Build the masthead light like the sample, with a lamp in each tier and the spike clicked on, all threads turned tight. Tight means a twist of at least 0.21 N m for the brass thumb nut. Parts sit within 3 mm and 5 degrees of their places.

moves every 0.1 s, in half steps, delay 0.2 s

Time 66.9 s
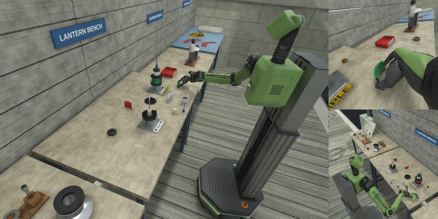C536 R539686599432573504506500600041t515509625i515586626m506545563r490544556e645657572

Rt500497500i500503500
Rt500497500i500504500
Rt500496500m500500501
Ri500502500m500499505r500498504
Rt500497500m500500506r500499505
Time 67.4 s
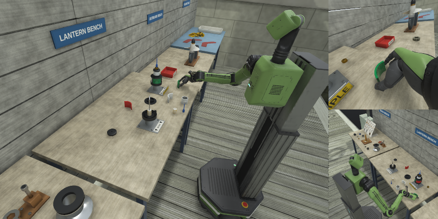C536 R539686599432573504506500600047t515505625i515590626m506545563r490544556e645657572

Ri500501500m500500506r500499505
Rm500500506r500499505
Rr500499505
R500498500m500499503r500499504
hold
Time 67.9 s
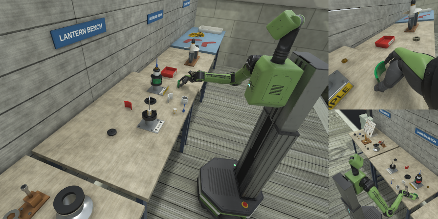C536 R539686599432573504506500600051t515502625i515592626m506544572r490541563e645657572

R501496499
R503492500501500501500
R507484501501502501500
R511474500503502503500
R515462498506502503500
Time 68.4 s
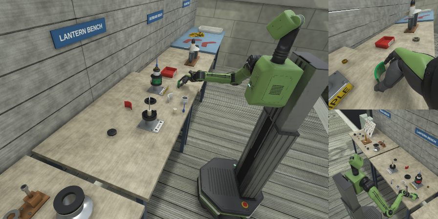C536 R540685599431573505506499600051t515502625i515592626m506543574r490541566e645656572

R517456497506504503500
R515460495506502503500
R511474497504502501500
R504488498
hold
